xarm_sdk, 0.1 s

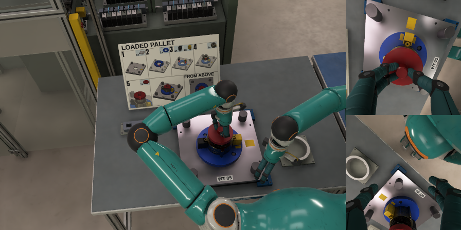R 266 23 176, -1 0 -100, -70 71 0, 108, tips 0 -63 145, 12 62 147, -12 61 147. L 435 161 162, 0 1 -100, -98 -19 0, 15, tips 0 16 144, 12 -17 145, -12 -16 145. Base. Camera -207 332 1233, 56 0 -83, -9 -99 -6
right.set_servo_cartesian([266.0, 22.9, 176.1, 179.7, -0.5, -135.3])
right.set_gripper_position(725)
right.move_thumb(0.0, -63.1, 145.4)
right.move_index(11.5, 61.7, 147.0)
right.move_middle(-11.5, 61.5, 147.0)
left.set_servo_cartesian([434.6, 161.4, 161.9, -179.8, 0.4, -79.3])
left.set_gripper_position(103)
left.move_thumb(0.0, 15.6, 143.7)
left.move_index(11.5, -17.4, 145.5)
left.move_middle(-11.5, -16.3, 145.4)
base.move(0.0, 0.0, 0.0)

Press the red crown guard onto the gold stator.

right.set_servo_cartesian([265.9, 23.0, 176.2, 179.7, -0.5, -135.3])
right.move_thumb(0.0, -62.8, 145.4)
right.move_index(11.5, 62.0, 147.0)
right.move_middle(-11.5, 61.8, 146.9)
left.set_servo_cartesian([434.5, 161.5, 162.6, -179.7, 0.2, -79.3])
left.set_gripper_position(6)
left.move_thumb(0.0, -6.5, 133.0)
left.move_index(11.5, 1.6, 138.0)
left.move_middle(-11.5, 2.2, 138.0)
